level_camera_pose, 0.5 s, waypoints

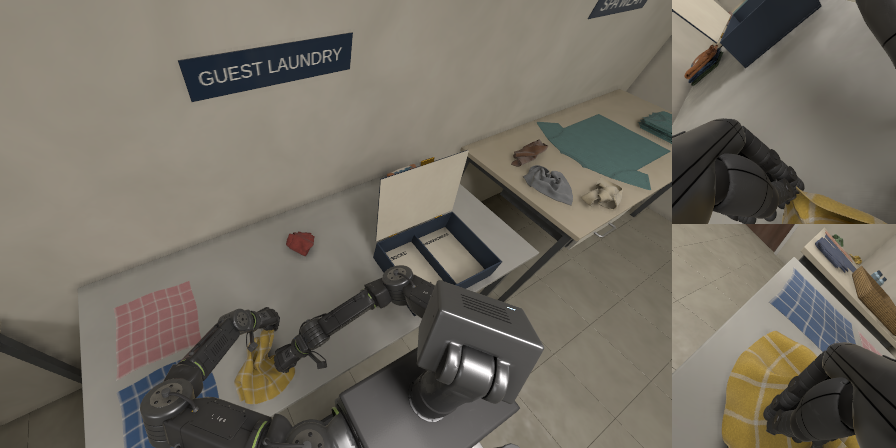R -107 1061 268, -3 100 0, -91 -3 -41, 0, tips 11 36 105, 19 41 105, 3 41 105, -11 41 102, -23 42 92. L -168 1058 396, 4 100 -1, -76 2 -65, 0, tips 12 -43 102, 19 -44 106, 3 -41 105, -11 -38 102, -23 -40 92. Base. Camera 1116, 4 77 64, 100 -5 0
R473765317497600500409497459000t500500500i500500500m500500500r500500500l500500500 L458764349504600499424502435000t500500500i500500500m500500500r500500500l500500500 B500500500

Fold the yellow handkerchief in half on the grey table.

R473764317t501501498i501501500r500502500l500502500 L458763350504600499424502435000t508465472i495529482m502512492
